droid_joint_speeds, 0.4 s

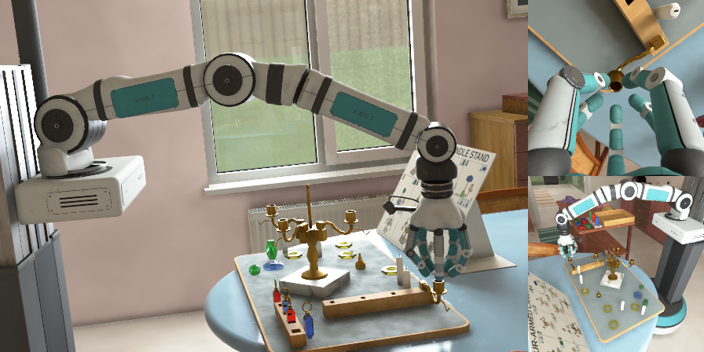R joints 11 74 43 3 64 -16, 774 -133 113, -1 4 -100, 100 5 0, 35, tips 0 -26 146, 24 -8 146, 15 21 147, -15 21 146, -24 -8 147. Torso joints 707. Base. Camera 434 -1369 543, 1 99 -17, 100 -3 -9

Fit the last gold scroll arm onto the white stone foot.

[0.00, 0.09, -0.04, 0.00, -0.05, 0.00, 0.78, 0.000, 0.000, 0.000, 0.000, 0.000, 0.000, 0.000, 0.000, 0.000, 0.000, 0.000, 0.000, 0.000, 0.000, 0.000, 0.000, 0.000, 0.000, 0.000]
